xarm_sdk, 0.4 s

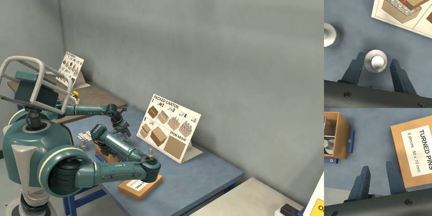R 381 17 149, 48 15 -86, 29 -96 0, 29. L 611 308 77, 46 5 -88, 13 -99 1, 46. Base. Camera -222 -1098 958, 57 72 -40, 79 -62 1
right.set_servo_cartesian([380.6, 16.9, 148.6, -179.8, -30.3, 16.9])
right.set_gripper_position(226)
left.set_servo_cartesian([611.4, 308.4, 76.8, 179.4, -27.8, 7.7])
left.set_gripper_position(359)
base.move(0.0, 0.0, 0.0)

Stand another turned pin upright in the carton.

right.set_servo_cartesian([380.5, 16.8, 148.5, -179.8, -30.3, 16.9])
left.set_servo_cartesian([613.6, 308.3, 65.7, 179.2, -28.2, 8.1])
base.move(0.1, 0.1, 0.0)
